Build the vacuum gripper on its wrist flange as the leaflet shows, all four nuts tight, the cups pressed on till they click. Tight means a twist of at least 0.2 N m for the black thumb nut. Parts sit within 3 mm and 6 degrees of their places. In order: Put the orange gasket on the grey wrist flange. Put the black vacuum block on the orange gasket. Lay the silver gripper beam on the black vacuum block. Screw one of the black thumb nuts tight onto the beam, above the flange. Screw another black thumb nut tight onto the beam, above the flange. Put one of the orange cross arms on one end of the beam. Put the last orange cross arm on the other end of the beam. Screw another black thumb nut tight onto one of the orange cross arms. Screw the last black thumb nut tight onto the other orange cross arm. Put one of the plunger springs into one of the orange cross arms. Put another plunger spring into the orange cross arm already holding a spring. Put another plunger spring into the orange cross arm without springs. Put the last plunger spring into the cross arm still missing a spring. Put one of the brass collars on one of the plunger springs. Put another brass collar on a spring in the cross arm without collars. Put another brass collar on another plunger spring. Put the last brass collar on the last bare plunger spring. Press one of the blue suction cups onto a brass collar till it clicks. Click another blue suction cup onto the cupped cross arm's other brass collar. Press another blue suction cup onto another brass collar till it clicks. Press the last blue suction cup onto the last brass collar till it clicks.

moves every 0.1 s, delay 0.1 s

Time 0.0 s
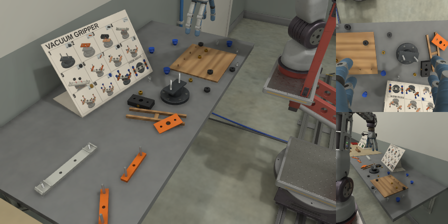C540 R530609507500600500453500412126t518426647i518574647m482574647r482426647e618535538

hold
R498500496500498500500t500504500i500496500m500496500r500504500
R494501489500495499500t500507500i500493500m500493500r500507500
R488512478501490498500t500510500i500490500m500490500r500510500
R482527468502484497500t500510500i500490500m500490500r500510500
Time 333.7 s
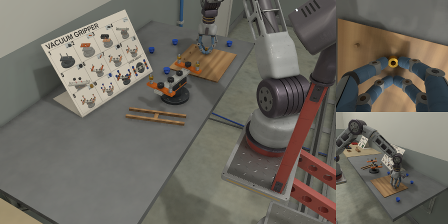C540 R546678585500600500598500478015t519487647i518518647m482508647r482495647e568565509

R500483500t500507497i500489496m500488495r500513494
R500480500t500508496i500488495m500487494r500515493
R500481500t500509497i500488496m500486494
R500485500t500508497
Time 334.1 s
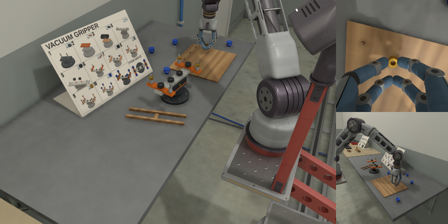C540 R546671585500600500598500478012t518488646i518516646m482507646r482496647e569562506

R500492500r500514493
hold
R500500500
hold
R499499499
R497497492
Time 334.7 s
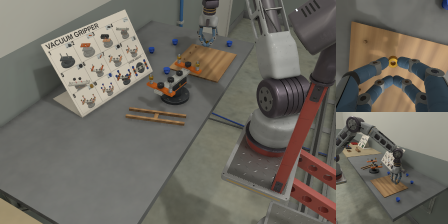C540 R546668585500600500598500478012t519488646i518516646m482507646r482496647e569561505

R493493482
R488486469500498500500
R484482458500497500500
R481479451500497500500
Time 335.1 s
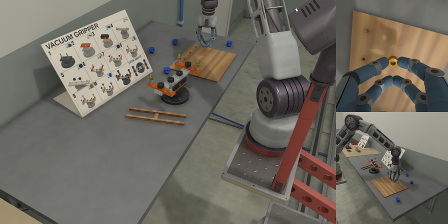C540 R544665578500600500598500479012t519488646i518516646m482507646r482496647e568556499

R480478449500497500500
R480478448500497500500
R480479447499497500500
R480480447499496500500
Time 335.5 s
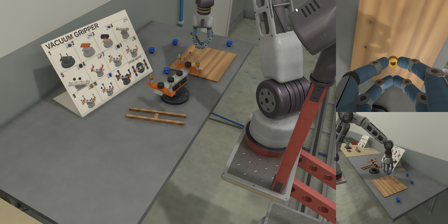C540 R536656557500600501599501483012t519488646i518516646m482507646r482496647e568544482

R479481447499496500500
R479484446499497500500
R479486445499497500500
R479487445499496500500
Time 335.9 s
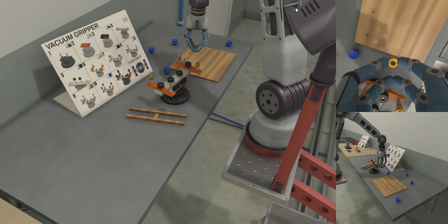C540 R527648534500600500599500488012t519488646i518516646m482507646r482496647e569536465

R479489445499496500500
R478492445499497500500
R478493444500497500500
R478496444500497500500
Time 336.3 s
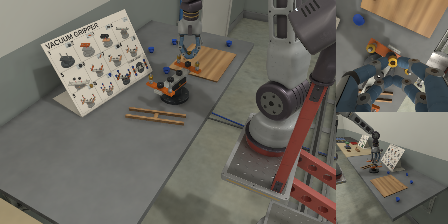C540 R520644513500600500600500493012t519488646i518516646m482507646r482496647e572532450

R478497444499497501500
R478499445499497501500
R478499445499497500500
R479500446499496500500
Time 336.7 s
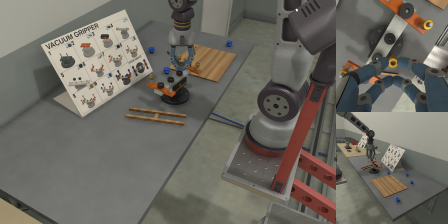C540 R510642486500600501600500498012t519488646i518516646m482507646r482496647e576530440

R480500450
R485500462499498500500
R489500474499498500500
R494500487
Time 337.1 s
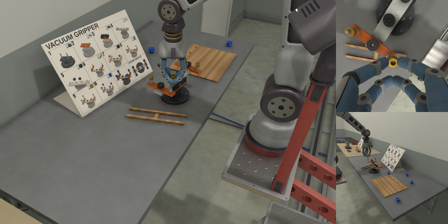C540 R502642466501600501600499502012t519488646i518516646m482507646r482496647e577530436

hold
hold
hold
R499503505
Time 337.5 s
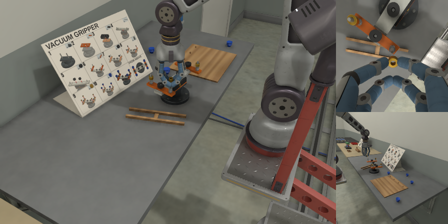C540 R501642462500600500600500503012t519488646i518516646m482507646r482496647e577530436

R498505510
R499508508
R500508503
R500508500
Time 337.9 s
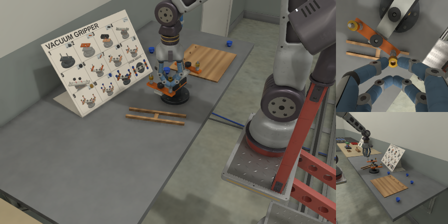C540 R500644465500600500600500503012t519488646i518516646m482507646r482496647e574530437

R500507500
R500507500
R500507500
R500508500
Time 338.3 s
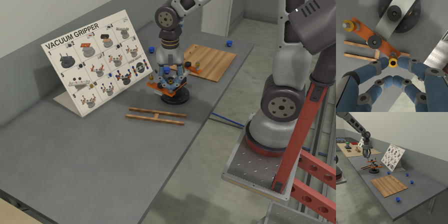C540 R500647465500600500600500503012t519488646i518516646m482507646r482496647e573530438

R500508500
R500507500
R500505500
hold
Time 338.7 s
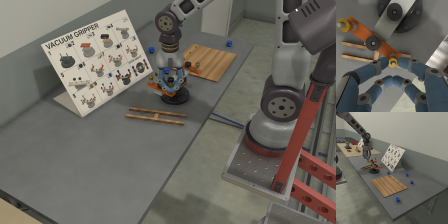C540 R500650465500600500600500503012t519488646i518516646m482507646r482496647e571531439

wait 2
Rt500504498i499494498m500493497r500507497
R500500500500499500500t500501500i500499500m500499500r500501500
Rt500499500i500501500m500501500r500499500
R500500500500500500500
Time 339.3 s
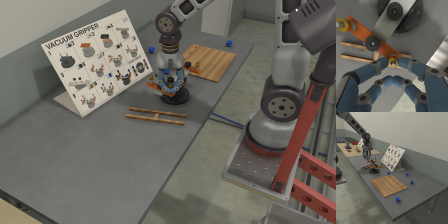C540 R500651465500600500600500504013t519488646i518517646m482507647r482495647e570531439

R500499500500501500500t500499499i500501499m500501499r500499499
R500496501t500499500i500501500
R500491507500501500500t500495500i500505500m500505500r500495500
R499487517t500491500i500509500m500512500r500489500
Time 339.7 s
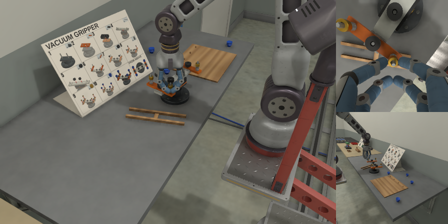C540 R500650465500600500600500503016t519486646i518518646m482509646r482494647e571531439

R498489534500503500500t500489500i500512500m500515500r500482500
R498493549500504500500t500488500i500512500m500515500r500482500
R498495558500505500500t500493500r500487500
R498495560500505500500i500504500m500506500
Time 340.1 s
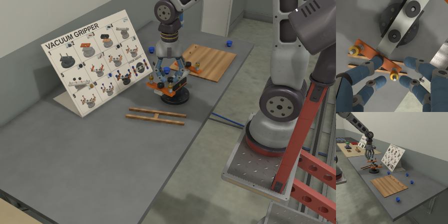C540 R500646478500600500600500500039t519475646i518529646m482523646r482479647e569531442

R498495561500505500500i500500501r500497500
R498494561501504500500
R498494561501504500500i500497500
R497495561501505500500i500497500
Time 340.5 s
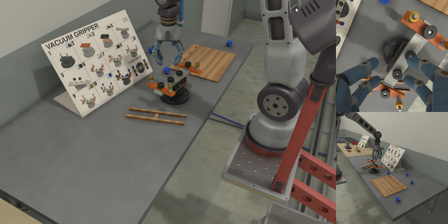C540 R499643504500600499600500493046t519471646i518533647m482528646r482472647e563534453

R497496561501505500500i500497500
R498499559501505500500i500497500
R499515550501506500500i500498500
R499534538501506500500
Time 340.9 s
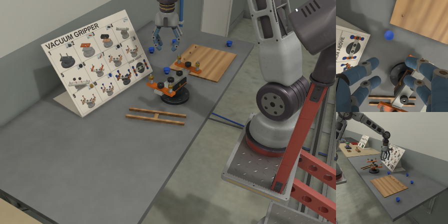C540 R497642530500600499599500486042t519471646i518530647m482528646r482472647e556541467

R498548521501505500500
R499552506501504500500
R500544499
R500530499
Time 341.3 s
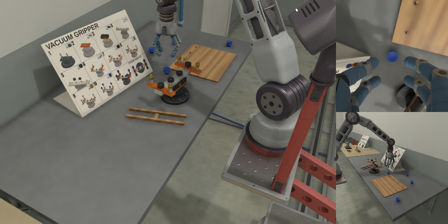C540 R497659540500600499598500478041t519471646i518529647m482528646r482472647e549549479

R500515499
hold
R500500500
R500500500
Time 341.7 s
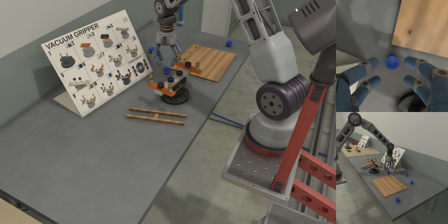C540 R497668540500600500597500478041t519471646i518529647m482528646r482472647e547551481

R500501500t500501500i500498500m500499500r500502500
R500508500t500504500i500495500m500496500r500505500
R500515500i500495500
R500518499t500504500i500495500m500496500r500505500
R500517499t500504500i500495500m500496500r500505500
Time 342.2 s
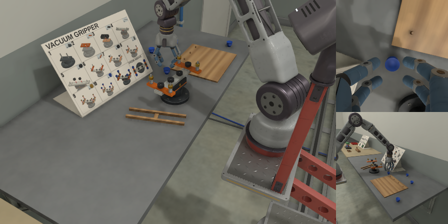C540 R497670540500600500597500478036t519473646i518526647m482527646r482474647e546552482

R500515500t500504500i500495500m500496500r500505500
R500513501t500504500i500495500m500496500r500505500
R500509500t500504500i500495500m500496500r500505500
R500506500t500504500i500495500m500496500r500505500
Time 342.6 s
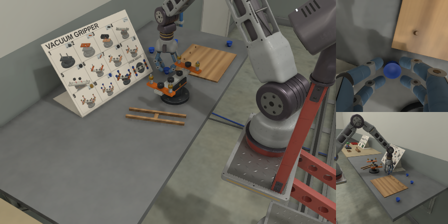C540 R497677540500600500597500478026t519478646i518520647m482522646r482480647e544555485

R500502500t500504500i500495500m500496500r500505500
Rt500504500i500495500m500496500r500505500
R500500500t500504500i500495500m500496500r500505500
Rt500504501i500495500m500496501r500505500
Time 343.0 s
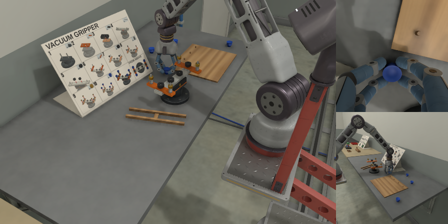C540 R497679540500600500597500478014t519484646i518514647m482517646r482486647e544555485

Rt500504501i500494500m500496501r500506500
Rt500504500i500494499m500495500r500506499
Rt500506499i500493499m500494499r500507499
Rt500501500m500493500
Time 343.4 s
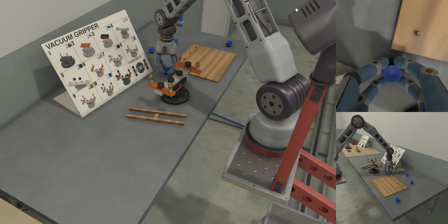C540 R497679540500600500597500478006t519488647i518511648m482513647r482490648e544555485

R500499500t500504498i500492496m500493497r500508496
R500497500t500508496i500486493m500488494r500514493
R500492500t500512494i500482490m500484491r500519490
R500488500i500483492m500486493
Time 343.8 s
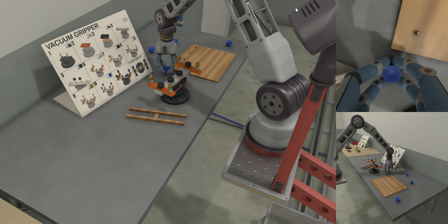C540 R497678540500600500597500478002t519490646i518508647m482509646r482492647e544555485

R500483500i500483492r500516492
R500481500m500486494r500516492
R500481500m500487494
R500485500
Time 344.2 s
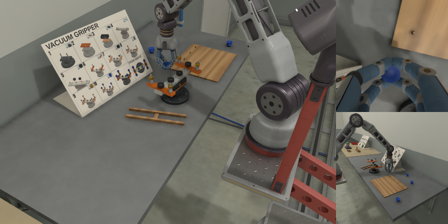C540 R497672540500600500597500478000t519495644i518506646m482506645r482493646e546552483

R500491500
Rt499507497
hold
hold
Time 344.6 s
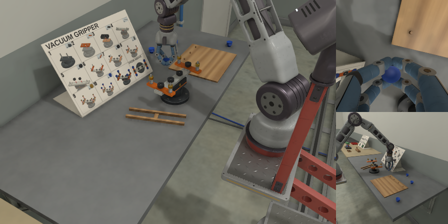C540 R497668540500600500597500478000t519494644i518506646m482506645r482493646e547551481

R500492499r500517492
R501482498
R504470495
R508463491
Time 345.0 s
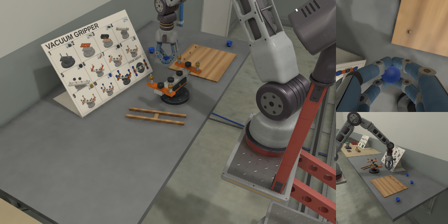C540 R497664540500600500597500478000t520494645i518506646m482506645r482493646e548549480

R512457484
R516458478
R520466472499501499500
R522477471
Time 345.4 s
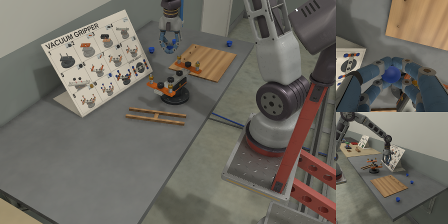C540 R501649535499600500597501478000t520494645i518506646m482506645r482493646e557541469

R518489476
R513495482
R507499491
R503499497
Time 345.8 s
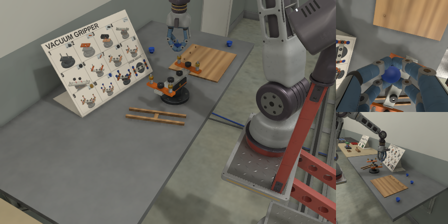C540 R509641524500600500597500477000t520494645i518506646m482506645r482493646e565536460

hold
hold
R500504500
R501507499
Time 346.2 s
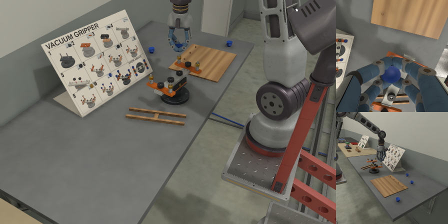C540 R510641522500600500597500477000t520494645i518506646m482506645r482493646e565535459

R501508499
R501506500
R500506500
R500506500
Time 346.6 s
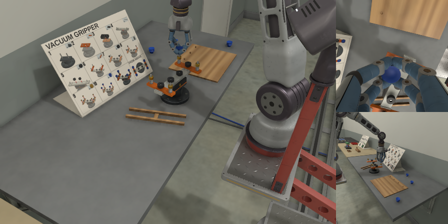C540 R511644522500600499597499477000t520494645i518506646m482506645r482493646e565536460

R500507500
R500508500
R500508500
R500507500
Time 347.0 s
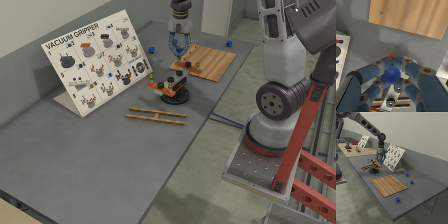C540 R511646522500600499597499477000t520494645i518506646m482506645r482494646e564536461

R500507500
hold
hold
R500503500
R500501500
R500499500
hold
R500499500
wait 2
R500500500t499505498i500488494m500490495r500513494
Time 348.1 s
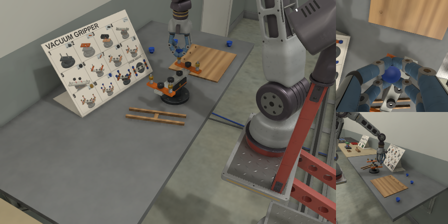C540 R510647522500600499597499477000t520494645i518506646m482506645r482494646e564536461

Rt499494500i500501498m500503499r500499498
R500501500500499500500t499482502i500517501m500517501r500484500
Rt499478502i500522501m500522502r500478501
Rt499479502i500525502m500523502r500476502
Rt499491500i500514500m500511500r500486500
